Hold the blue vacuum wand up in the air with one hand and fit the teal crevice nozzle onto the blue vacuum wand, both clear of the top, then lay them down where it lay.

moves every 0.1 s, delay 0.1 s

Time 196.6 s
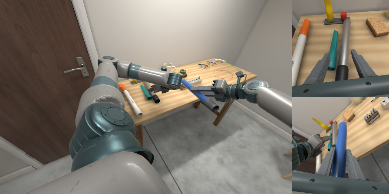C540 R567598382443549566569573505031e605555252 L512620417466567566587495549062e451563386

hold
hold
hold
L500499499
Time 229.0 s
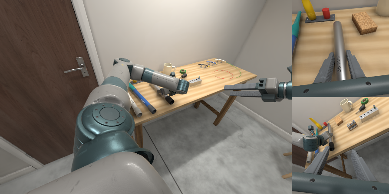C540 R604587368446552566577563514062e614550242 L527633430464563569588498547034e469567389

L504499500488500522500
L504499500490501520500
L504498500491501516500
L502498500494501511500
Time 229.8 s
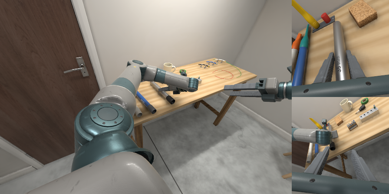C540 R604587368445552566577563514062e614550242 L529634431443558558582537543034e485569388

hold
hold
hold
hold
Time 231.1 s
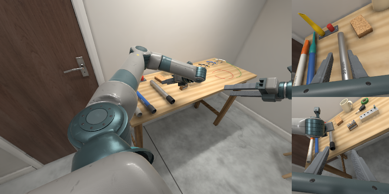C540 R604587368445552566576563514062e614550242 L535614430444558559583537543041e490550389

hold
hold
hold
hold
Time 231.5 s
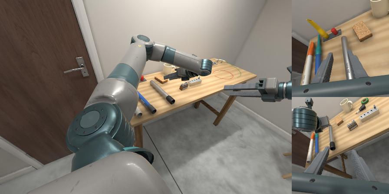C540 R604587368445552566576563514062e614551242 L537604428444558558582537543041e493540389

L499498498
hold
hold
hold
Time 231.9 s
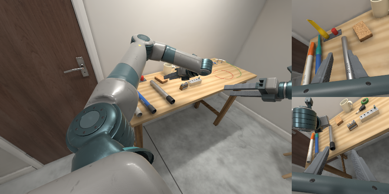C540 R604587368445552566577563514062e614551242 L536604428443558558582537543041e493540388

hold
hold
hold
hold
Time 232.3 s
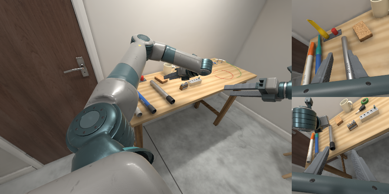C540 R604587368445552566577563514062e614551242 L536604428443558558582537543041e493540388

hold
hold
hold
hold
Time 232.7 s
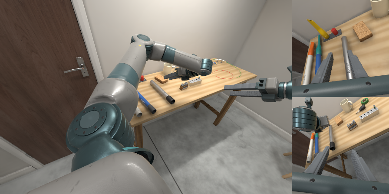C540 R604587368445552566577563514062e614551242 L536604428443558558582537543041e493540388

done
